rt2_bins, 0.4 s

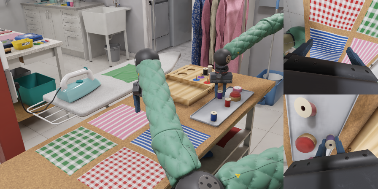R 618 -142 29, 0 0 -100, 87 50 0, 27. L 639 451 182, 0 -1 -100, 100 -5 0, 110. Base. Camera 52 1203 706, 58 -70 -42, -79 -62 -5

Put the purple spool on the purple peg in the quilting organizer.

0 127 128 162 128 128 128 206 128 128 128 128 128 128 0 128 128 128
